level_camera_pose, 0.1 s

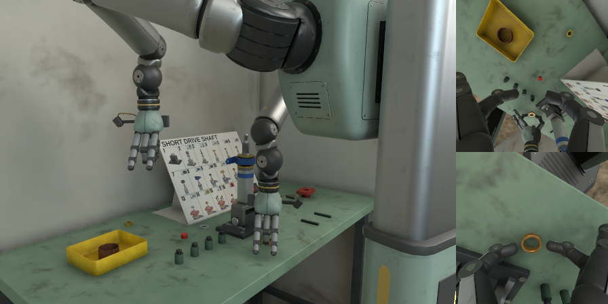R 114 414 978, 0 100 0, -17 0 -99, 43, tips 0 -31 129, 23 102 129, 0 29 131, -23 102 129. L -211 191 972, 1 100 0, 5 0 100, 39, tips 0 30 129, 23 -103 129, 0 -28 131, -23 -103 129. Base. Camera 423, 0 16 99, 100 0 0
R528603494500600500483500401043t500500500i500500500m500500500r500500500 L447548493501600500505500600039t500500500i500500500m500500500r500500500 B500500500

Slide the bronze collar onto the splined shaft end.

R529604494500600500483500401042 L447548493501600500505500600040i500501501r500501500
